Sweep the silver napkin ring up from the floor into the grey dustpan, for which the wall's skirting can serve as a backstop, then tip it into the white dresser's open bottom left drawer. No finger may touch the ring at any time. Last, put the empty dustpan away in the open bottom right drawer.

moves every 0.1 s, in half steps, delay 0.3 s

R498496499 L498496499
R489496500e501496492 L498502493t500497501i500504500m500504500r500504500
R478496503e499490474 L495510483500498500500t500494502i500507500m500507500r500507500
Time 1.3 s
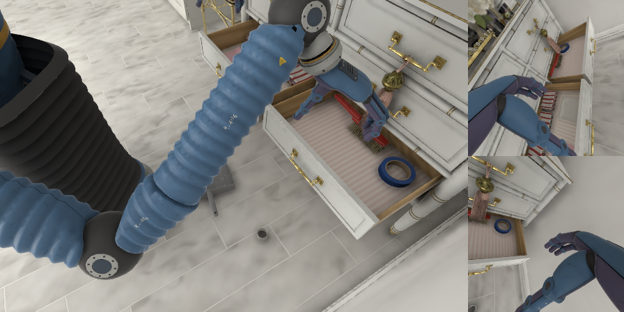C554 R549603344500600500596500473116t515473639i523611642m506611642r489611637e443617288 L487611483500600500404500527116t515527639i523389642m506389642r489388637e370605552

R453496507502502501500e497484450 L493526468499494502500t500491502i500510500m500510500r500510500
R427498514505502504500e493476432 L489542449501492503500t500490501i500510500m500510500r500510500
R404500519504502506500e489470419 L486560433501490503500t500492503i500510500m500510500r500510500
R391496520506504506500e489462418 L485568422501488504500t500492501i500510500m500510500r500510500
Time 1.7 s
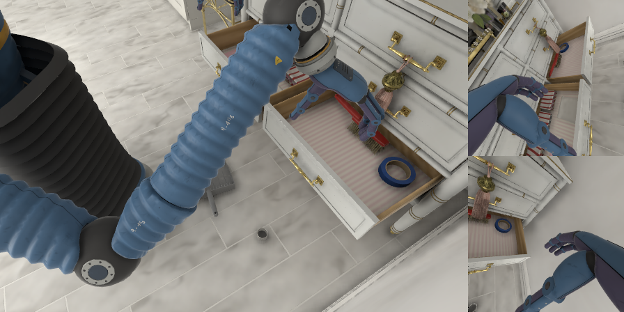C554 R547603344500600500596500473116t515473639i523611642m506611642r489612637e443616285 L487613482500600500404500527115t515523640i523393642m506393642r489393637e370605552

R384498520506504508500e489458419 L486572421499488504500t500489500i500510500m500510500r500510500
R383500518506504508500e489452424 L485574418499488504500t500495498i500510500m500511500r500510500
R383502513506504508500e489446424 L485574418499488504500t500497499i500510500m500511500r500510500e558504493
R383504507507504509500e487442423 L484574420499488504500t500495500i500505500m500505500r500505500e563518484
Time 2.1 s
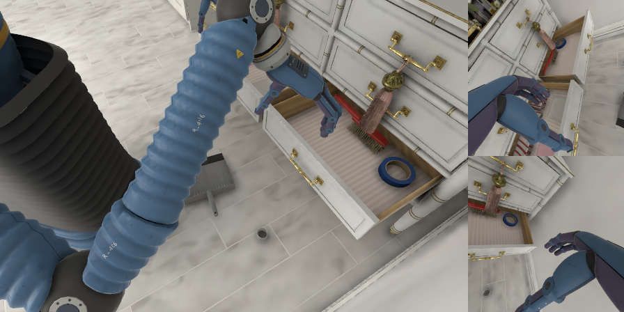C554 R526603348497600503595503470116t515473639i523611642m506611642r489612637e441611269 L484627467496600500402496518086t515509643i523409642m506409642r490408637e374603553

R384506499507502511500e485438424 L484574420499488504500t500492498i500505500m500505500r500505500e559542472
R384506492505502510500e482430426 L484574420499488504500t500492500i500504500r500504500e548570456
R382508485506504508500e476422424 L486576421499488504500t500496501
R384510480507504509500e471420422 L486578421499488504500t500495501
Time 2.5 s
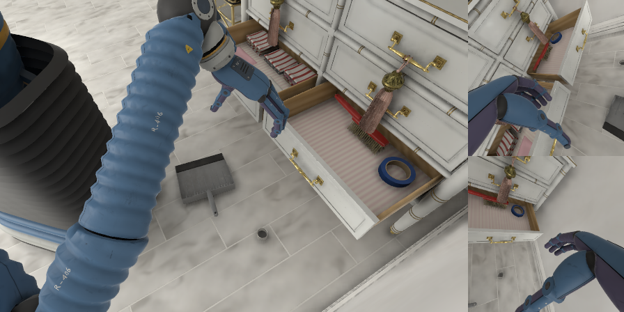C554 R505605351494600506594508468116t515473639i523611642m506611642r489612637e438600252 L482641453494600500401494511072t515507643i523419642m506420642r490418637e386603552

R390510475507504509500e471414428 L484576420501488504500
R398510476506504508500e472408435 L483578422501488504500t500500499
R418508479504504508500e476430453 L485578422499488504500t500494501i500504499m500503499
R443502486e482468472 L487578425499488504500t500499500i500501500m500501500
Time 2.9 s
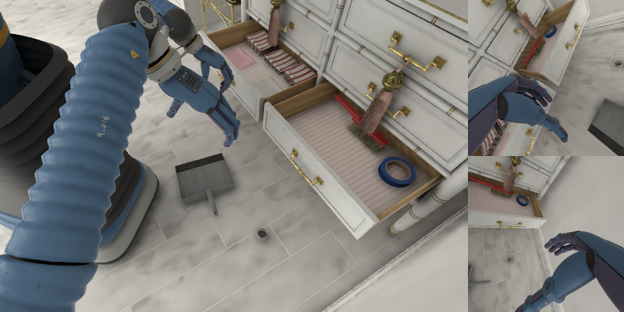C554 R479608348488599511593515466116t515473639i523611642m506611642r489612637e433584236 L479660434490600498400490500059t515497644i523423642m506423642r490422637e393621541

R469502493502500505500e490496488 L487580425501488504500t500499500i500499500
Re495504496 L487580425501490504500
L487580425499490504500m500499500
L486580427499488502500
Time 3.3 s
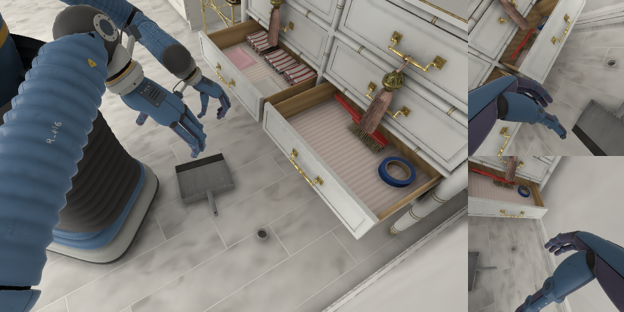C554 R464610345485598513592518465116t515473639i523611642m506611642r489612637e428570226 L476675420487599497401487493053t515493644i523425642m506425642r490422637e394641523

R498496499 L486582427501488503500
L486582427501488503500
L487580425499488504500e489546419
L487582425499488504500e490542422
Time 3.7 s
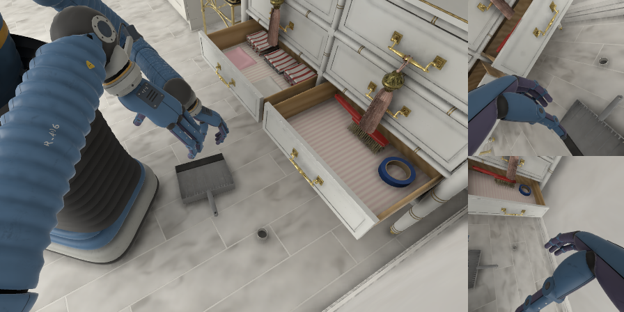C554 R463610345484598513591520465116t515473639i523611642m506611642r489612637e428570225 L473695402484599496403484484055t515494644i523423642m506423642r490422637e392655506

L489576430499490502500
L487572436501490503500
L490554450499492502500
L493536466
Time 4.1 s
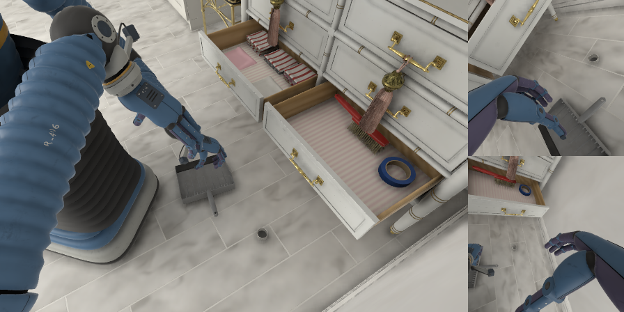C554 R463610344484598513591520465116t515473639i523611642m506611642r489612637e428570225 L471710389482598495405481477055t515494644i523423642m506423642r490422637e389665489

L495518483500498500500
hold
L500498500
hold
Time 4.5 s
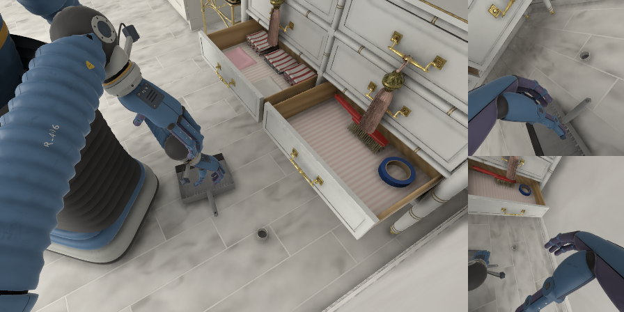C554 R463610344484598514591520465116t515473639i523611642m506611642r489612637e428570225 L468723378480598494406479471055t515494644i523423642m506423642r490422637e387671477

hold
L500496500
hold
R497496501 L500494500
R497494501
R497494501 L500494500
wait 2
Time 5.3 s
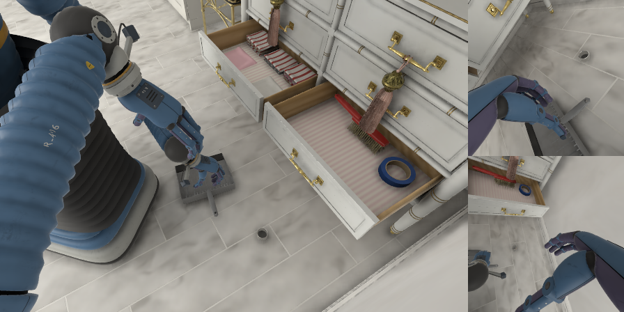C554 R463610344484598514591520465116t515473639i523611642m506611642r489612637e428570225 L468723377480598494407479471055t515494644i523423642m506423642r490422637e386671476

hold
R497504501e499534504 L496504501e504504501
R497522501e498594512 L493522502e501520503
R497544501501500503500e499646521 L490542503499500502500e497542501
R500556500e501664526 L493554502e494556498
